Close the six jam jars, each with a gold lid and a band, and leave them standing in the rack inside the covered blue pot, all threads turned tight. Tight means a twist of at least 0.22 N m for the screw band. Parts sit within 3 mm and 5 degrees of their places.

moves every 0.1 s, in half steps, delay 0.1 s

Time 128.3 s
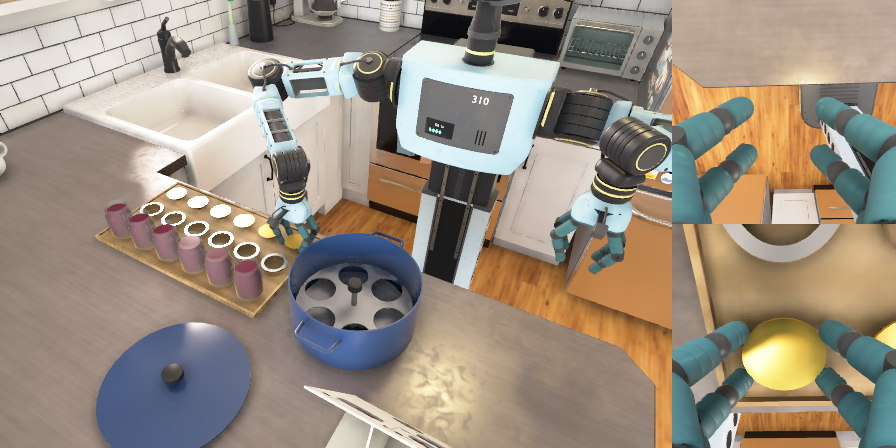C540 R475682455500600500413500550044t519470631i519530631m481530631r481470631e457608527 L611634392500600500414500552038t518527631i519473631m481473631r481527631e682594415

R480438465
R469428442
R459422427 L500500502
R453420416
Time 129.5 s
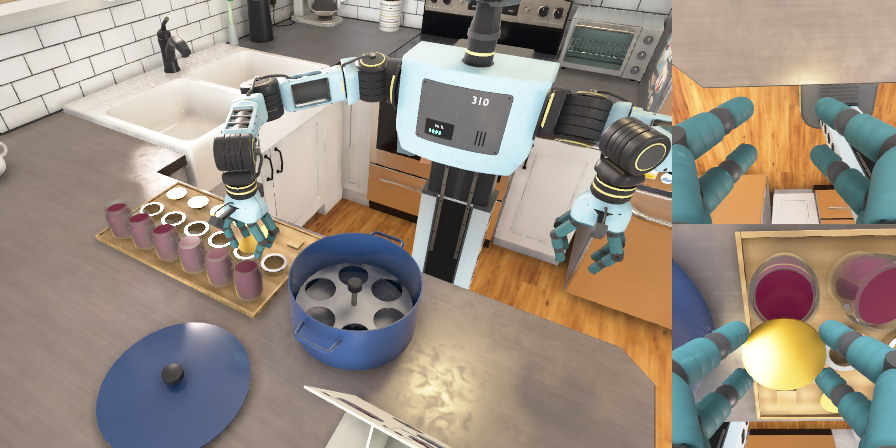C540 R454654418501600501413501550044t519470631i519530631m481530631r481470631e458607493 L611634392500600500414500551038t518527631i519473631m481473631r481527631e682595415

hold
hold
hold
hold
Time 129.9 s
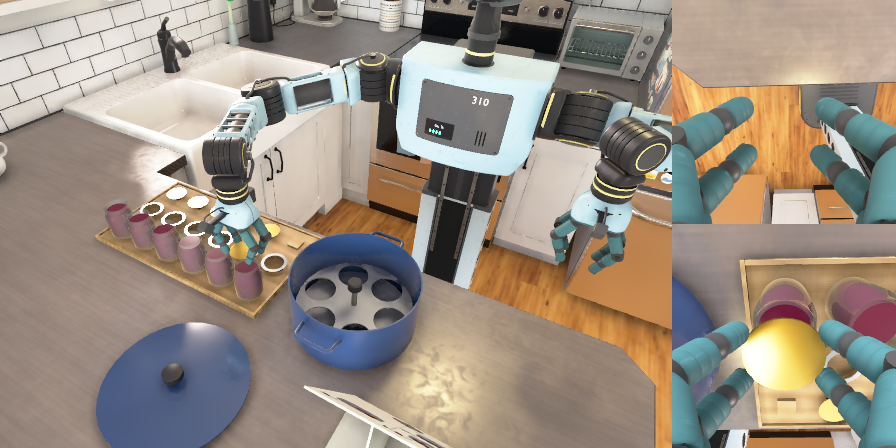C540 R453653415500600500413500550044t519470631i519530631m481530631r481470631e458607491 L611634392500600500414500551038t518527631i519473631m481473631r481527631e682595415

hold
hold
R500516502
R501532504
R501542504
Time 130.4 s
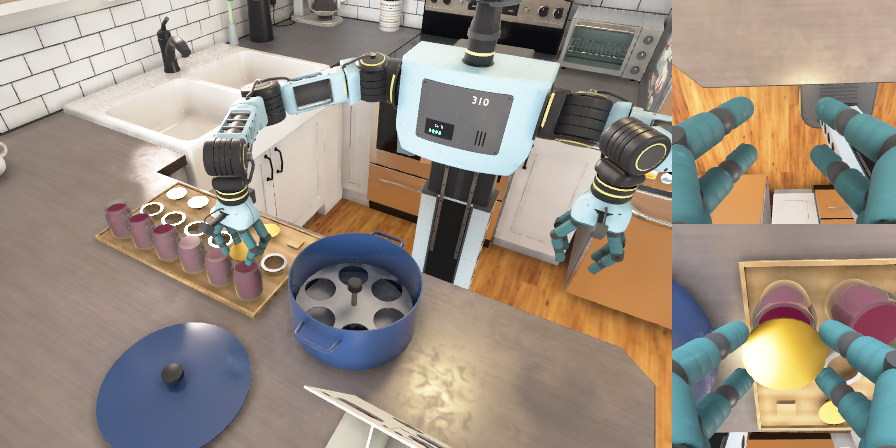C540 R453654414500600500413500550044t519470631i519530631m481530631r481470631e458607491 L611634392500600500414500552038t518527631i519473631m481473631r481527631e682595415

R500542502
R500536502
R502530502i500499500m500499500r500501500
R502520502t500501500
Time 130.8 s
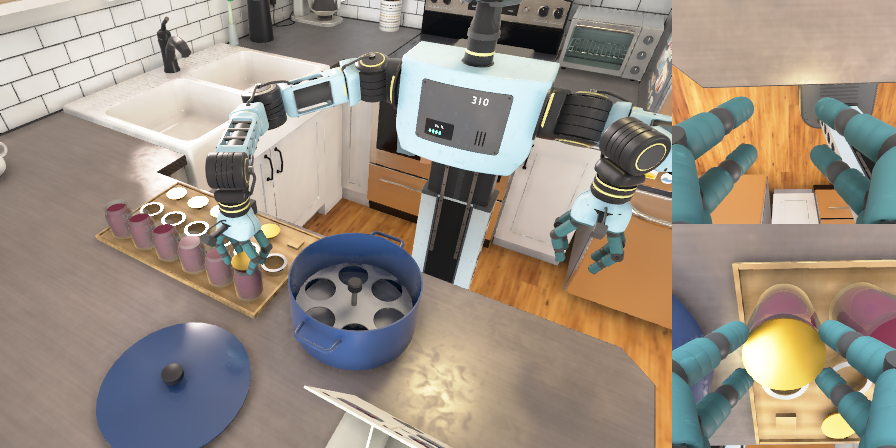C540 R453662414500600500413500550044t519470631i519530631m481530631r481470631e458610491 L611634392500600500414500551038t518527631i519473631m481473631r481527631e682595415

Rt500499500i500501500m500501500r500499500
Rt500496500i500503500m500503500r500497500
Rt500494500i500506500m500506500r500494500
Rt500494500i500507500m500506500r500493500
